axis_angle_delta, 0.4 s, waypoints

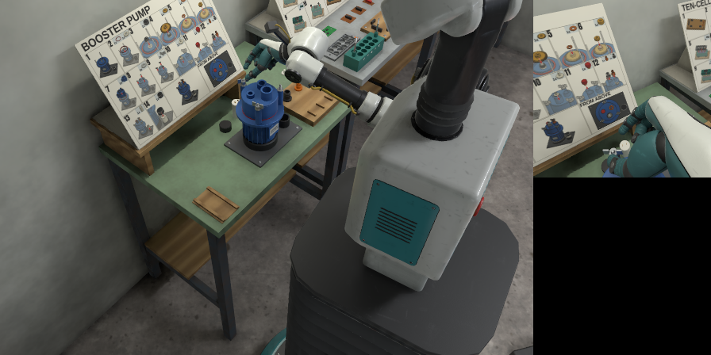R 542 -374 1005, 51 45 -73, 62 -78 -4, 19, tips 15 23 124, 15 71 125, 7 43 73, -10 41 65, -22 40 59. Base. Camera -74 542 1898, 33 -54 -77, -86 -52 0

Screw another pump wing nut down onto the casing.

position: 0.9 1.0 0.6; rotation: -0.32 0.72 -0.61 27.9; gripper: 1.9; thumb: 0.0 0.0 0.0; index: 0.0 0.0 0.0; middle: 0.0 0.0 0.0; ring: 0.0 0.0 0.1; little: 0.1 0.0 0.1
base: 0.0 0.0 0.0
